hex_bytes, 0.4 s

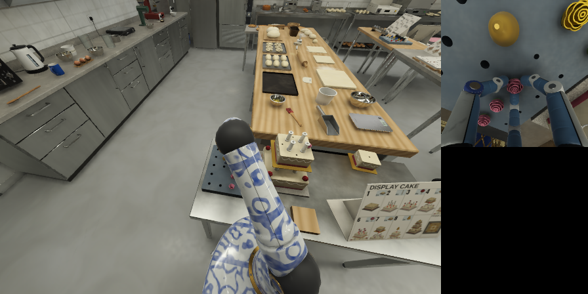R 83 747 489, 0 100 -1, 100 0 -8, 25, tips 0 -20 146, 18 10 147, -18 10 147. Base. Camera 800, 0 76 65, 100 0 0

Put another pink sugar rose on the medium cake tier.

81F8885DC802803837F2F8008BD7A771F77E7738D8786776800800800
